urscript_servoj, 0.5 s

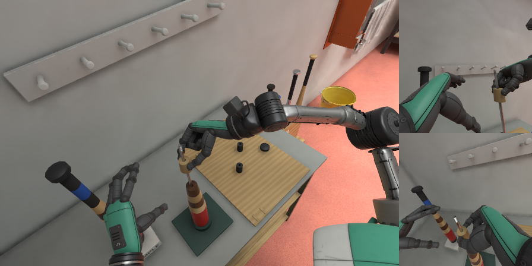R joints 138 35 -82 93 -80 59 -94, 540 55 420, -1 76 -65, 100 1 -1, 13, tips 16 27 124, 15 64 125, 6 45 63, -10 42 56, -22 41 51. L joints 80 75 -31 124 70 -31 60, 542 162 412, 55 -71 -44, -66 -5 -75, 96, tips 15 12 123, 21 -106 124, 4 -106 125, -13 -107 122, -28 -104 102. Torso joints 142. Base. Camera 265 175 839, 57 -35 -75, -63 -77 -11
servoj([2.4143, 0.6089, -1.4314, 1.6240, -1.3936, 1.0228, -1.6463]) # right
rq_move(221) # right
set_thumb([0.016, 0.027, 0.124]) # right
set_index([0.015, 0.064, 0.125]) # right
set_middle([0.006, 0.045, 0.063]) # right
set_ring([-0.010, 0.042, 0.056]) # right
set_little([-0.022, 0.041, 0.051]) # right
servoj([1.4008, 1.3120, -0.5429, 2.1710, 1.2207, -0.5371, 1.0480]) # left
rq_move(0) # left
set_thumb([0.015, 0.012, 0.123]) # left
set_index([0.021, -0.106, 0.124]) # left
set_middle([0.004, -0.106, 0.125]) # left
set_ring([-0.013, -0.107, 0.122]) # left
set_little([-0.028, -0.104, 0.102]) # left
set_torso([0.142])
set_base([0.000, 0.000, 0.0000])

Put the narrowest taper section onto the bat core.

servoj([2.3246, 0.7175, -1.5408, 1.8551, -1.5492, 0.8540, -1.5234]) # right
rq_move(255) # right
set_thumb([0.017, 0.043, 0.120]) # right
set_index([0.018, 0.048, 0.120]) # right
set_ring([-0.011, 0.042, 0.056]) # right
set_little([-0.021, 0.041, 0.051]) # right
servoj([1.4003, 1.3137, -0.5422, 2.1723, 1.2201, -0.5364, 1.0496]) # left
set_base([0.000, 0.000, 0.0001])
